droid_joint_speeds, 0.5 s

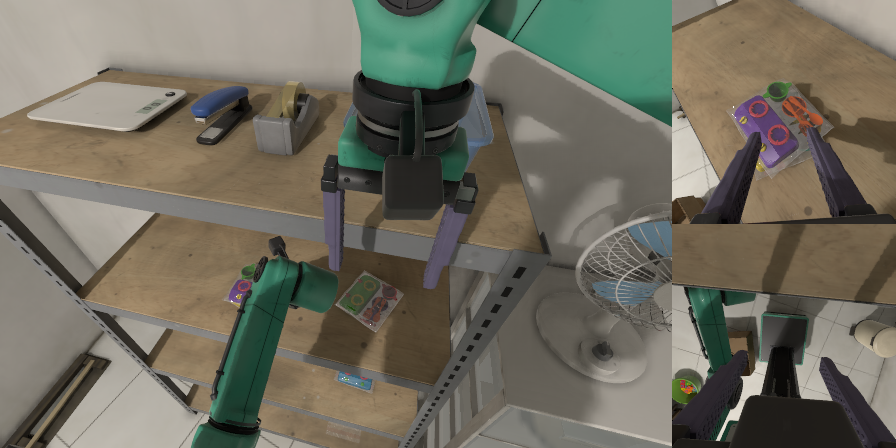R joints 114 17 -79 87 -67 108 -104, 330 22 418, 0 0 -100, 0 -100 0, 80. L joints 4 -5 -2 108 139 84 50, 497 256 81, 40 58 -71, 82 -57 0, 50. Torso joints 916. Camera 134 20 656, 70 17 -69, 24 -97 0

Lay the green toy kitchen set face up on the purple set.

[0.00, 0.00, 0.00, 0.00, 0.00, 0.00, 0.00, 0.00, -0.10, 0.02, -0.27, 0.04, 0.12, -0.16, -0.15, 0.38, 0.001]
